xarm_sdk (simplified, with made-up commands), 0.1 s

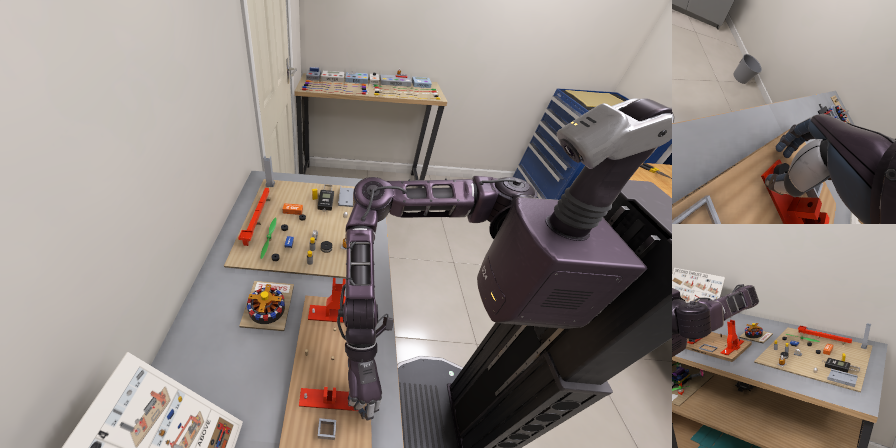R 374 180 895, 16 7 -98, -38 93 0, 30, tips 12 17 105, 20 59 105, 5 60 105, -8 33 55, -18 32 50. Base. Camera 441 433 1614, 3 -75 -66, -100 -7 4
arm.set_servo_cartesian([374.4, 179.5, 894.9, 179.9, 9.9, -157.7])
arm.set_gripper_position(313)
arm.move_thumb(12.1, 17.2, 104.8)
arm.move_index(19.9, 59.1, 105.1)
arm.move_middle(5.2, 59.7, 105.1)
arm.move_ring(-8.4, 33.5, 55.1)
arm.move_little(-18.1, 32.5, 49.8)
base.move(0.0, 0.0, 0.0)

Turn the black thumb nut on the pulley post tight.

arm.set_servo_cartesian([384.5, 164.2, 894.7, 179.9, 9.8, -157.8])
arm.set_gripper_position(271)
arm.move_thumb(14.1, 20.2, 103.8)
arm.move_index(19.9, 59.2, 105.1)
arm.move_middle(5.2, 59.8, 105.0)
arm.move_ring(-8.4, 33.5, 55.2)
arm.move_little(-17.9, 32.5, 49.9)
base.move(-0.1, 0.1, 0.0)
